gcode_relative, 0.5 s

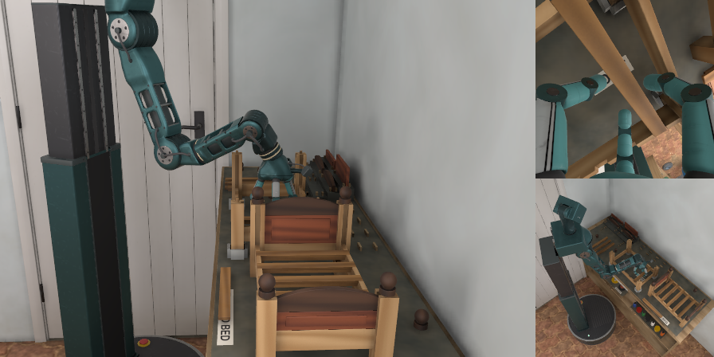R 501 -38 96, 6 -24 -97, -63 -76 14, 51, tips 0 -33 153, 30 17 152, -29 17 152. Base. Camera 863 -1206 580, -30 91 -30, 95 32 2

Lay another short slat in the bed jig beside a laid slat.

G91 G1 X-27.3 Y-41.0 Z86.0 A-1.2 B-20.0 C-3.0 S51.2
